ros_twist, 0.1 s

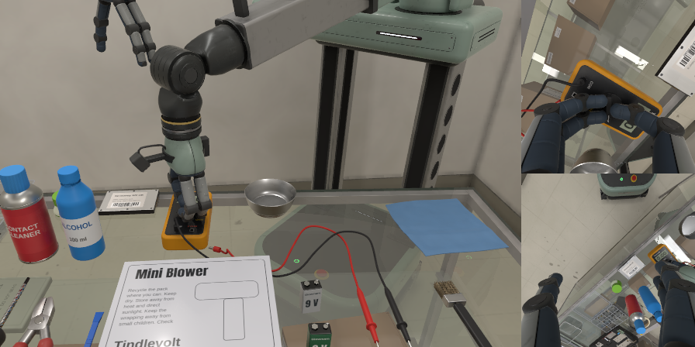R 652 -178 256, 0 0 -100, 0 100 0, 126, tips 0 -75 146, 12 74 147, -12 74 147. L 727 61 34, 2 -1 -100, -34 -94 0, 3, tips 0 11 129, 12 -9 130, -12 -9 130. Camera 1095 526 444, -67 -55 -50, -64 77 0

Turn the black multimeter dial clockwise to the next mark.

right_twist: {linear: {x: 0.000, y: 0.000, z: 0.000}, angular: {x: 0.00, y: 0.00, z: 0.00}}
right_gripper: {position: 0.126}
right_thumb: {thumb_x: 0.000, thumb_y: 0.000, thumb_z: 0.000}
right_index: {index_x: 0.000, index_y: 0.000, index_z: 0.000}
right_middle: {middle_x: 0.000, middle_y: 0.000, middle_z: 0.000}
left_twist: {linear: {x: 0.002, y: 0.031, z: 0.089}, angular: {x: -0.05, y: -0.01, z: 0.68}}
left_gripper: {position: 0.009}
left_thumb: {thumb_x: 0.000, thumb_y: 0.025, thumb_z: 0.003}
left_index: {index_x: 0.000, index_y: -0.023, index_z: 0.002}
left_middle: {middle_x: 0.000, middle_y: -0.024, middle_z: 0.002}
